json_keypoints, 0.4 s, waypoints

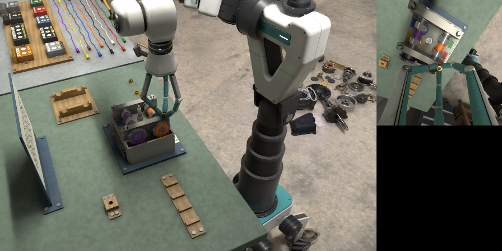R 380 -90 134, 0 0 -100, -98 20 0, 8, tips 0 -10 199, 9 5 199, -10 5 199. Camera 760 571 777, -42 -60 -68, -82 57 0
{"arm": {"points": [379.8, -90.7, 253.7, 394.0, -92.9, 133.7, 366.5, -87.4, 133.6], "thumb": [0.0, -9.6, 198.9], "index": [9.1, 5.2, 198.8], "middle": [-10.0, 4.9, 198.7]}}

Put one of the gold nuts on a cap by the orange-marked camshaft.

{"arm": {"points": [379.8, -89.8, 254.2, 384.8, -108.3, 134.2, 374.2, -71.3, 134.2], "thumb": [0.0, 10.4, 191.0], "index": [-16.3, -8.8, 186.7], "middle": [15.2, -9.7, 186.7]}}
